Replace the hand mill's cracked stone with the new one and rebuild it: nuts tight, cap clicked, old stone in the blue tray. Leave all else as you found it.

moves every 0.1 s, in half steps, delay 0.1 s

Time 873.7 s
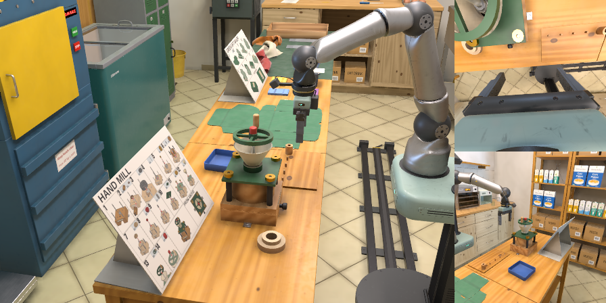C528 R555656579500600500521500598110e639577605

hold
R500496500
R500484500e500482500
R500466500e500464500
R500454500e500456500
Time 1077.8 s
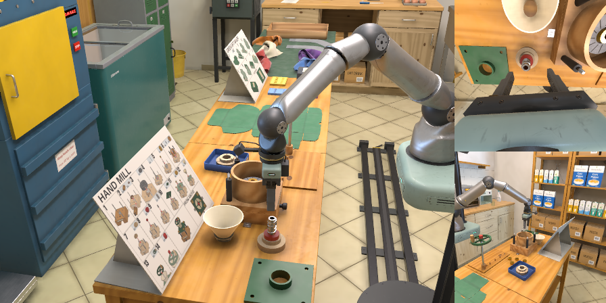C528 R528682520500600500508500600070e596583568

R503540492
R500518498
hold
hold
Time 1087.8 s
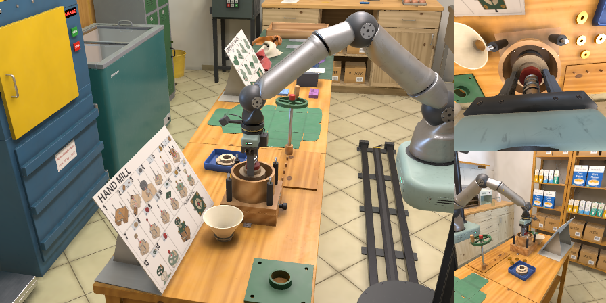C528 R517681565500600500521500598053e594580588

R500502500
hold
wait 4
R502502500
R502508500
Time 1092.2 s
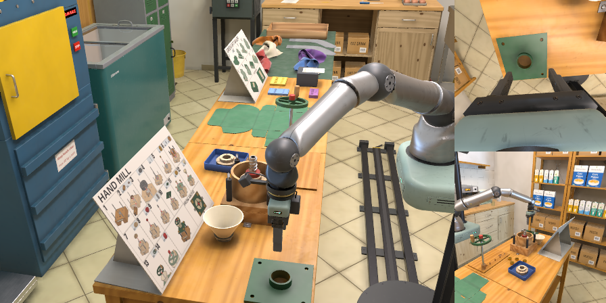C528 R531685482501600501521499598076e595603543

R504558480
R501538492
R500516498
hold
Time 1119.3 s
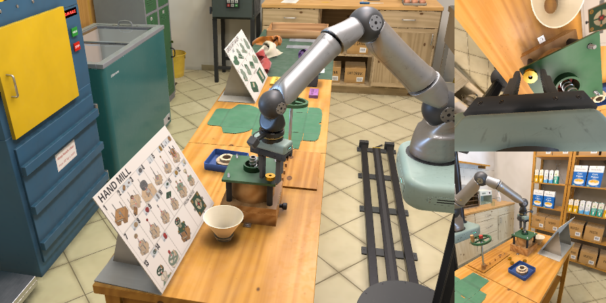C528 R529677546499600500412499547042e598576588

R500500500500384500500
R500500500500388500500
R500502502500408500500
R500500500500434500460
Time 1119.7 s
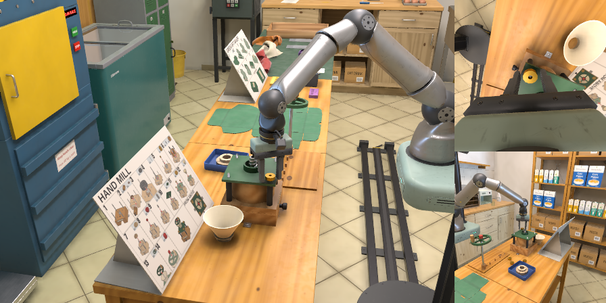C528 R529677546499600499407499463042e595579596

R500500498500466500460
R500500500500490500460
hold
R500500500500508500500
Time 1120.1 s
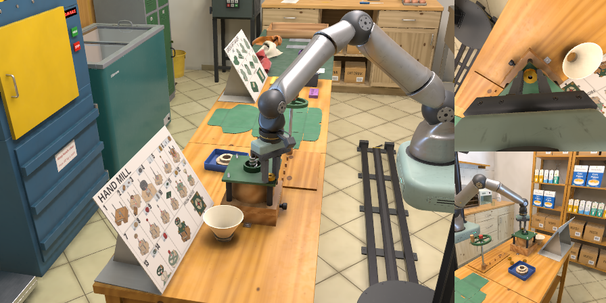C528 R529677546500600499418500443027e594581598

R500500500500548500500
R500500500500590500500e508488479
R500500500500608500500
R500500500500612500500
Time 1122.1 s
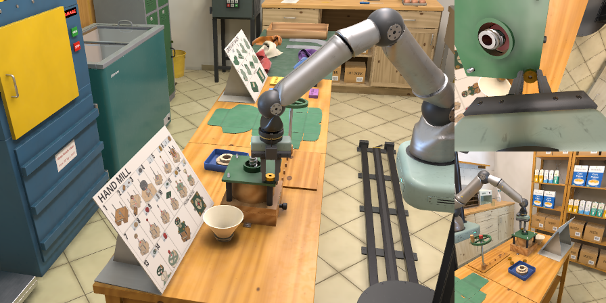C528 R529677546500600500599500485027e605574568

R500500500500610500500
R500500500500604500500
R500500500500564500500
R500500500500522500500
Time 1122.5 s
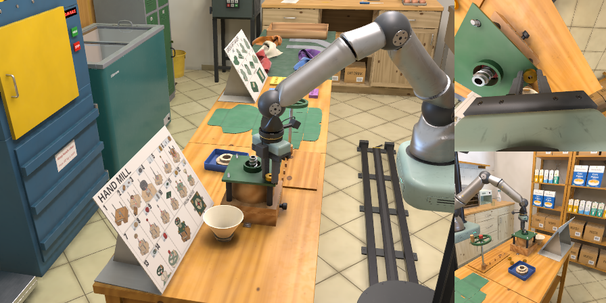C528 R529677546500600500560500420027e607575561

hold
hold
R500500500500500500515
hold
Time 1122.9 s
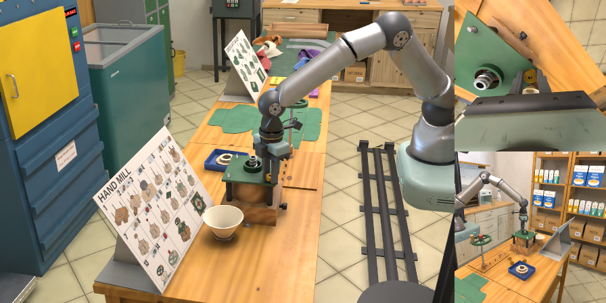C528 R529677546500600500556500417027e607575561

hold
hold
R500500500500490500500
R500500500500450500500
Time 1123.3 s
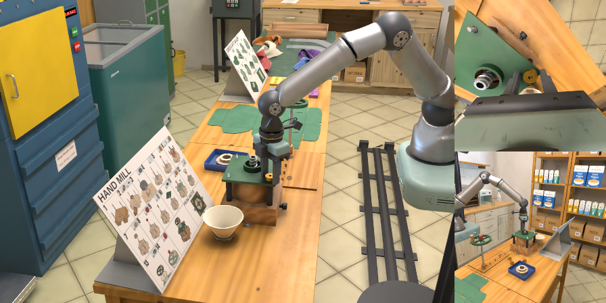C528 R529677546500600500557500418042e607575561

R500500500500406500500
R500500500500386500500
R500500500500382500500
R500500500500382500500
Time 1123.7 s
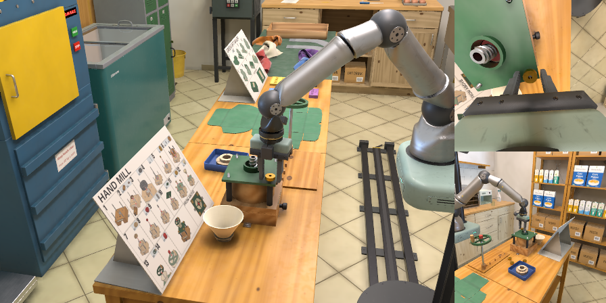C528 R530678546500600500597500474042e606574565

R500500500500384500500
R500500500500384500500
R500500500500384500500
R500500500500384500500
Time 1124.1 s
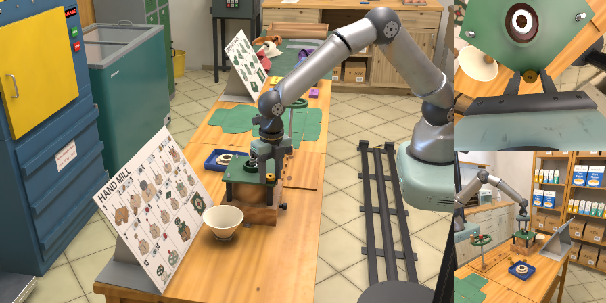C528 R529678546500600500580500559042e604574572

R500500500500382500500e488504539
R500500500500382500500
R500500502500384500500
R500500500500384500500
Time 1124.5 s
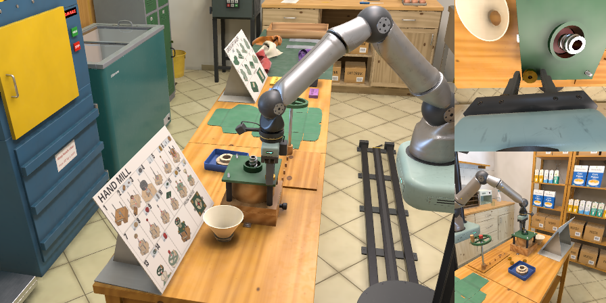C528 R529677546500600500503500600042e601574580

R500502500500382500500
R500500500500382500500
R500500500500384500500
R500500500500384500500
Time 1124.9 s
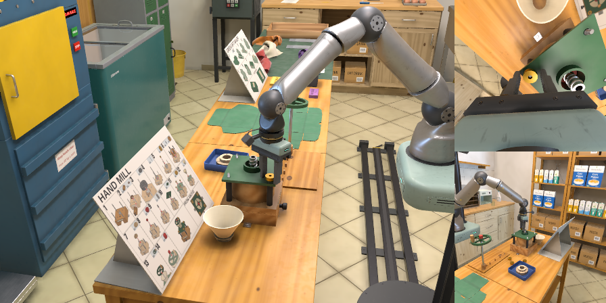C528 R529677546500600500424500565042e598576587

R500500500500384500500
R500500500500384502500
R500500500500386502500
R500502500502408500500e487516531
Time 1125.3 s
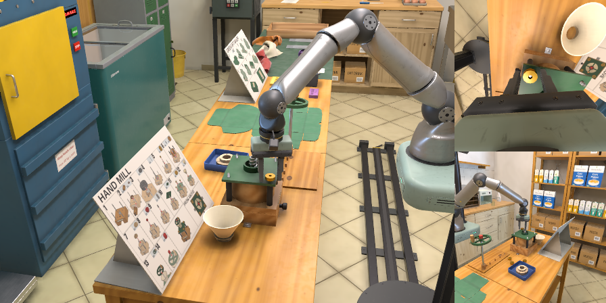C528 R529677546499600499402499482042e596579594

R500500500502434500460
R500500500500466500460
R500500500500498500463
R500500500500546500500
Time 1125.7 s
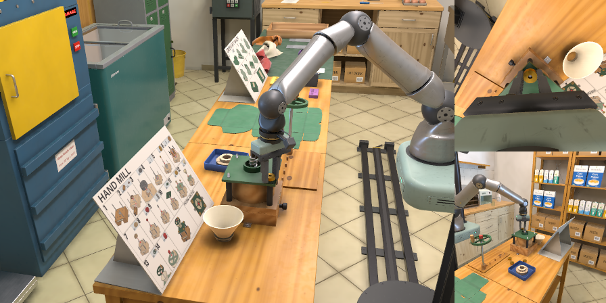C528 R529677546499600500417499444027e593581599

R500500500498590500500
R500500500498610500500
R500500500500612500500
R500500500500612500500
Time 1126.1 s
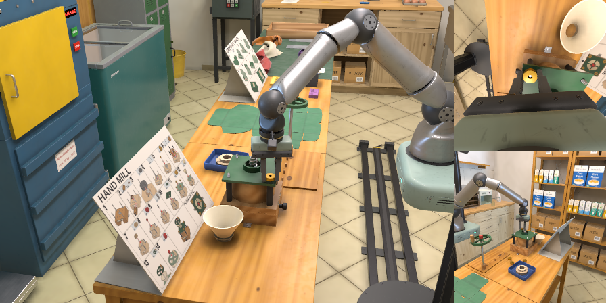C528 R529678546499600500400499508027e595579594

R500500500500612500500
R500500500500610500500
R500500500500612500500
R500500500500612500500
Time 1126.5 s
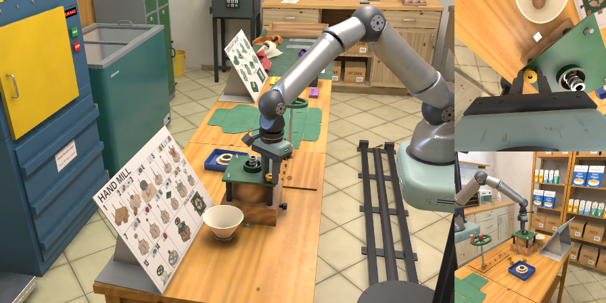C528 R529678546499600500440499580027e599576586

R500500500498610500500
R500500500498612500500
R500500500498612500500
R500500500500612500500
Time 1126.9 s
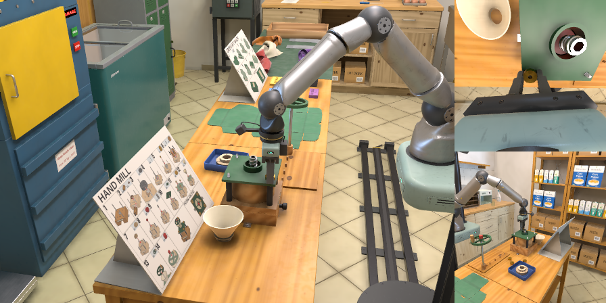C528 R529678546500600500522500598027e601574579

R500500500500612500500
R500500500500612500500e508500479
R500500500500610500500
R500500500500612500500
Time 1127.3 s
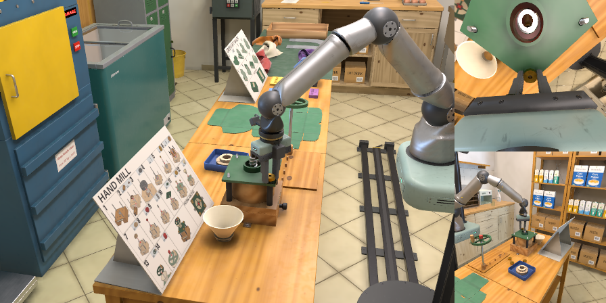C528 R529678546500600500588500547027e603574573

R500500500498612500500
R500500500500612500500
R500500500500612500500
R500500500500612500500
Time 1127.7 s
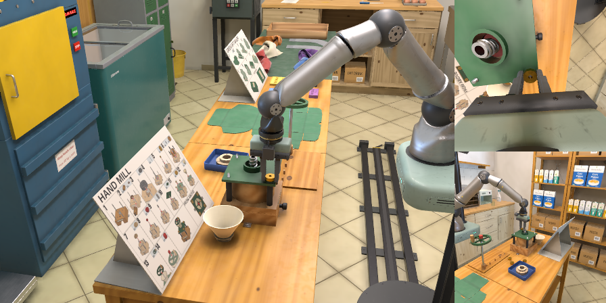C528 R529678546500600500593500464027e605574567

R500500500500602500500
R500500500500564500500
hold
hold
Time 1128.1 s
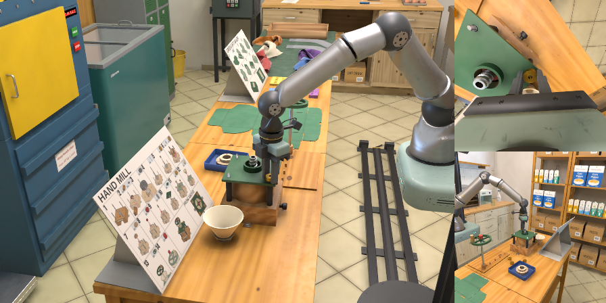C528 R529678546500600500557500418027e607575561

R500500500500500500500
R500500500500500500515
hold
hold
hold
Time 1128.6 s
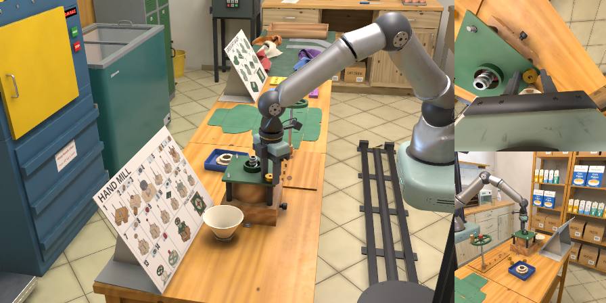C528 R529678546500600500557500418042e607575561

R500500500500492500500
R500500500500450500500
R500500502500406500500
R500500500500386500500
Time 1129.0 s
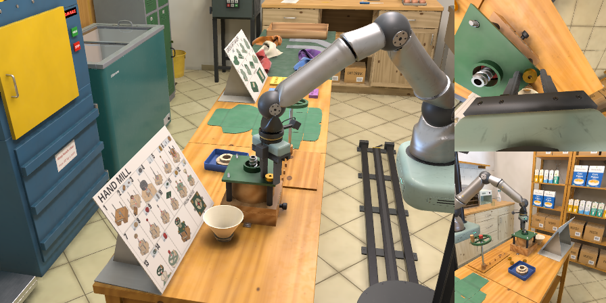C528 R529678546500600500569500428042e607575562

R500500500500384500500
R500500500500384500500
R500500500500382500500
R500500500500382500500
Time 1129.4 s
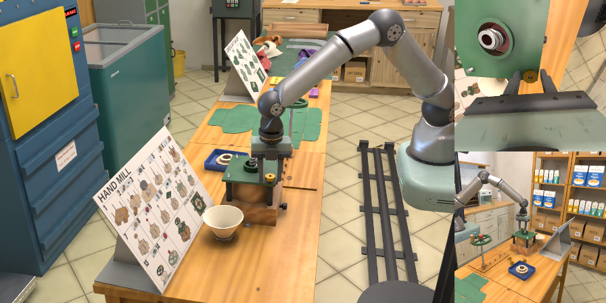C528 R529678546500600500600500507042e605574569

R500500500500382500500
R500500500500384500500
R500500500500384500500
R500500500500384500500
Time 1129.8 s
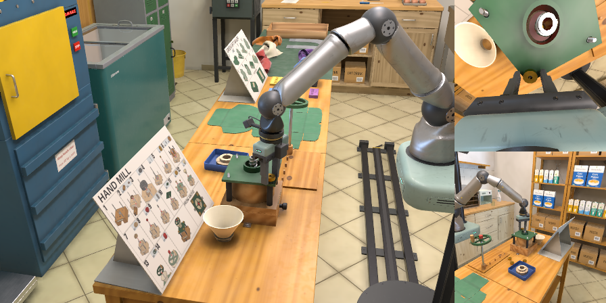C528 R529678546500600500556500583042e602574576

R500500500500382500500
R500500500500382500500e486506539
R500500500500384500500
R500502500500384500500
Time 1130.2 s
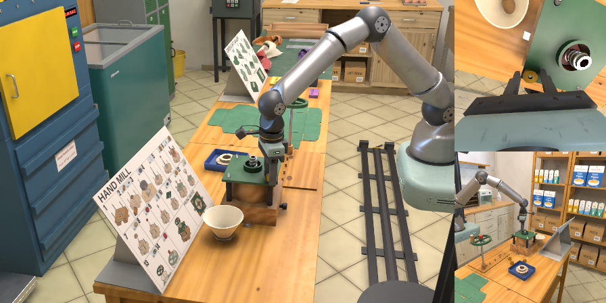C528 R529678546499600500470500595042e600575583

R502500500502382500500
R500500500502384500500
R500500500500384500500
R500500500500384500500
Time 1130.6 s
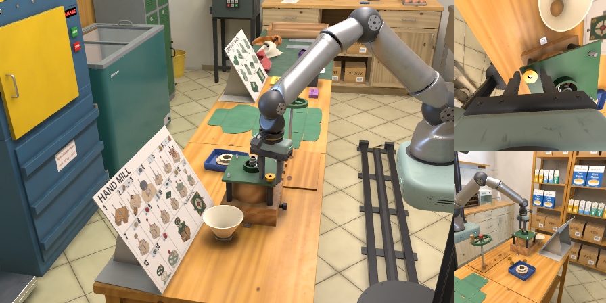C528 R529678546499600500407499536042e597577590

R500500500500388500500
R500502500500408500500
R500500500500434500460
R500500500500464500460
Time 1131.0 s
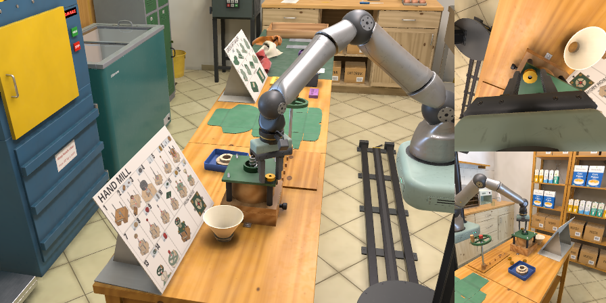C528 R529678546499600500410499457042e594580597

R500500500500490500463
hold
R500500500500508500500
R500500500500548500500e503496494
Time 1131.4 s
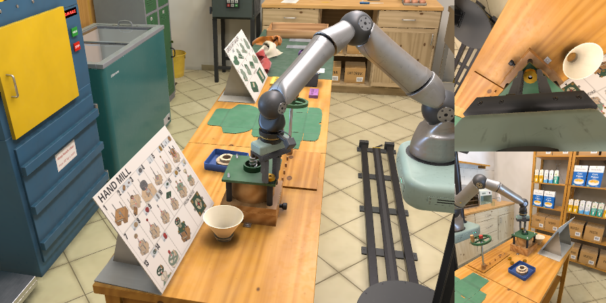C528 R529678546500600500418500443027e594581598

R500500500500590500500
R500500500500608500500
R500500500500612500500
R500502500500612500500
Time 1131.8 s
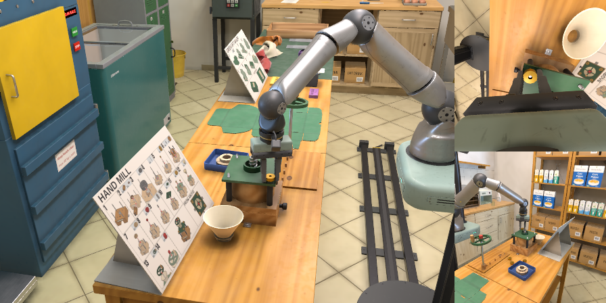C528 R529678546500600500400500497027e595579594

R500502500500612500500
R500500500500612500500
R500500500500612500500
R500500500500610500500
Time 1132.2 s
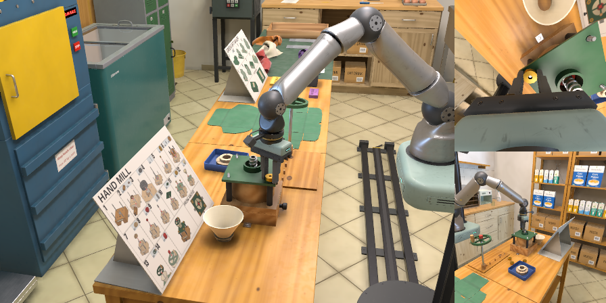C528 R529678546500600500432500574027e598576587

R502500500500610500500
R502500500500612500500
R502500500498612500500
R502500500498612500500
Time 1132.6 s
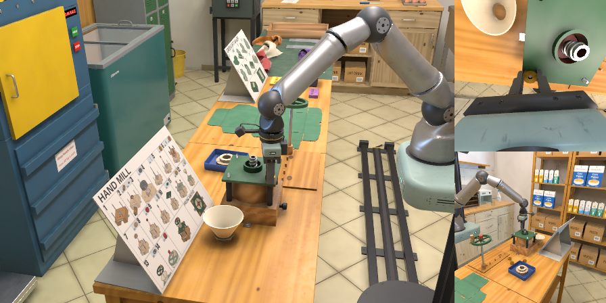C528 R529678546500600500511500599027e601574579

R502500500500612500500
R502500500500612500500
R500502500500610500500
R500502500500610500500
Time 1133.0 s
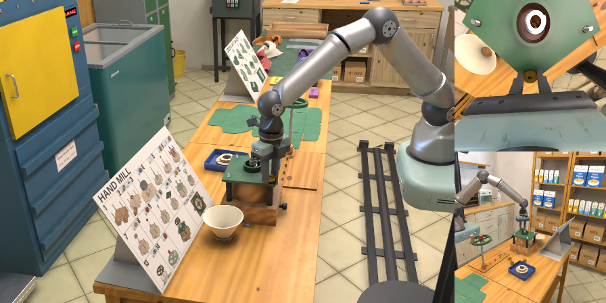C528 R529678546500600500583500556027e603574573

R500502500500612500500
R500502500500612500500e509502477
R500502500500612500500
R500502500500612500500
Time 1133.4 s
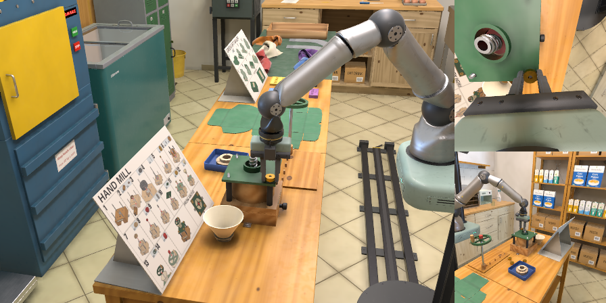C528 R529678546500600500597500475027e605574566

R500500500500604500500
R500500500500564500500
hold
hold
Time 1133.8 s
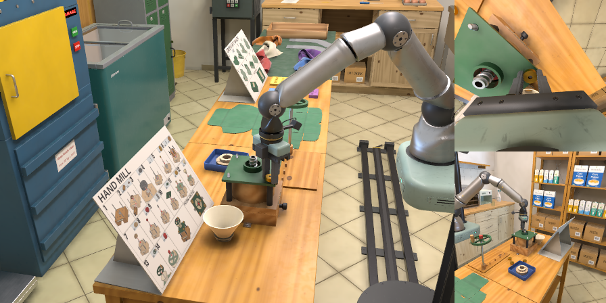C528 R530678546500600500558500418027e607575561

hold
R500500500500500500515
hold
hold
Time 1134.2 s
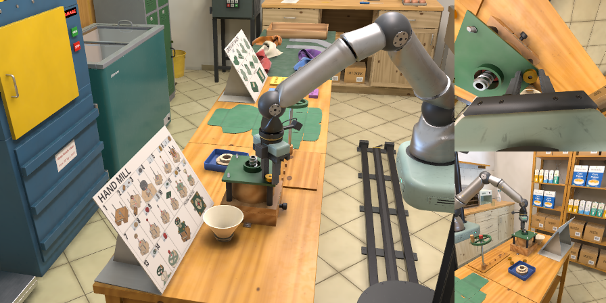C528 R530678546500600500557500418042e607575561

hold
R500500500500474500500
R500500500500426500500
R500500500500392500500
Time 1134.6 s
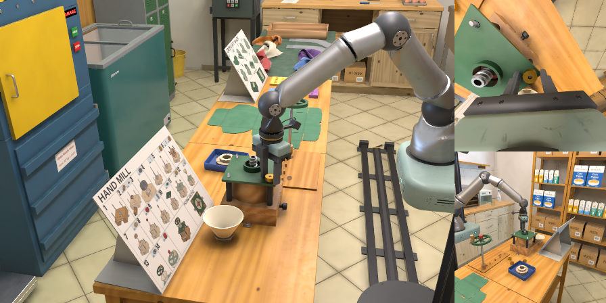C528 R530678546500600500569500428042e607575561

R500500500500384500500
R500500500500384500500
R500500500500382500500
R500500500500396500500
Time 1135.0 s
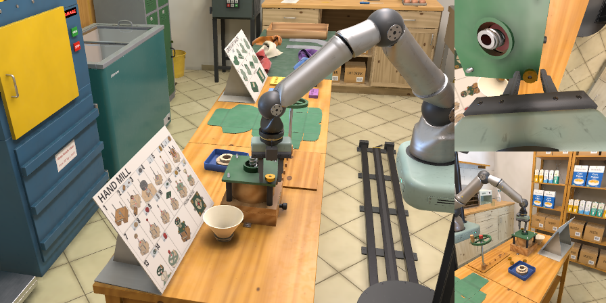C528 R530678546500600500600500508042e605574568

R500500500500420500500
R500500500500450500460
R500500500500480500460
R500500500500496500467
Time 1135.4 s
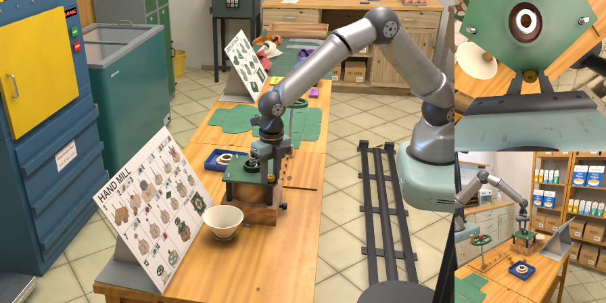C528 R529678546500600500583500556027e603574573

hold
R500500500500526500500
R500500500500570500500
R500500500500598500500
